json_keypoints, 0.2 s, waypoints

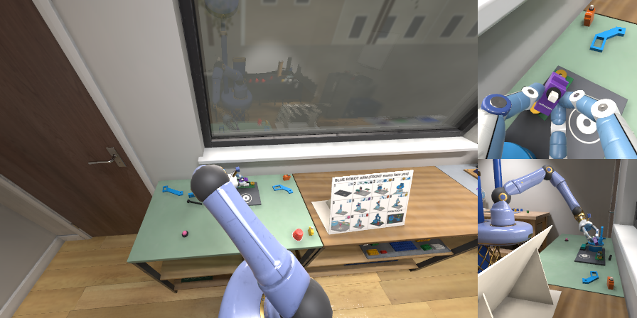R 616 80 916, 50 -64 -58, -85 -21 -49, 13, tips 0 -25 150, 7 6 146, -7 6 146. Base. Camera 24 145 1623, 74 -6 -66, -8 -100 0
{"arm": {"points": [556.5, 156.9, 986.6, 630.0, 83.4, 924.4, 602.3, 76.5, 908.5], "thumb": [0.0, -25.3, 150.2], "index": [6.6, 5.7, 145.9], "middle": [-6.9, 5.6, 145.9]}, "base": [0.0, 0.0, 0.000]}

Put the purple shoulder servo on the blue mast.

{"arm": {"points": [523.3, 168.7, 984.9, 613.8, 112.6, 928.8, 599.5, 101.6, 920.2], "thumb": [0.0, -13.5, 146.5], "index": [0.3, -0.4, 141.6], "middle": [-1.3, -1.4, 141.8]}, "base": [0.1, 0.0, 0.000]}
